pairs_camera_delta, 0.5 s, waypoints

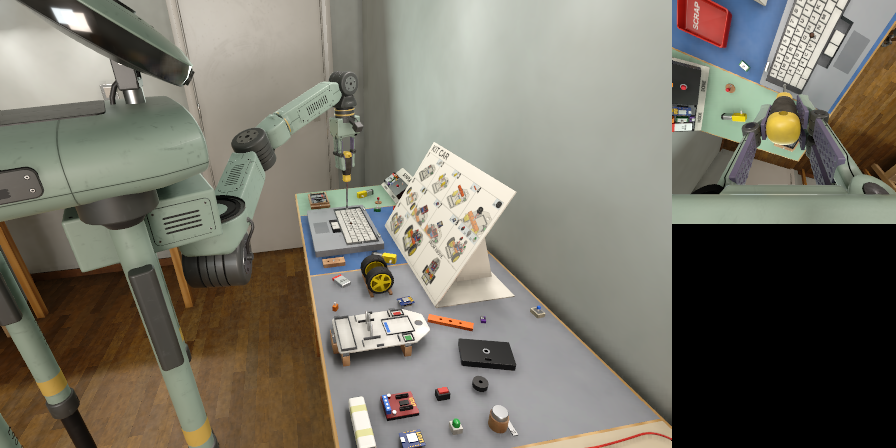R 33 -203 1239, 5 90 44, -84 27 -46, 31. Base. Camera 555, -5 -90 -44

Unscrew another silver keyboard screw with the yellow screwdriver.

position x=-2 y=+0 z=+3 rotation rx=-3.3 ry=-59.3 rz=-29.2 grip=-9 | base forward=+0 left=+0 turn_left=+0.0
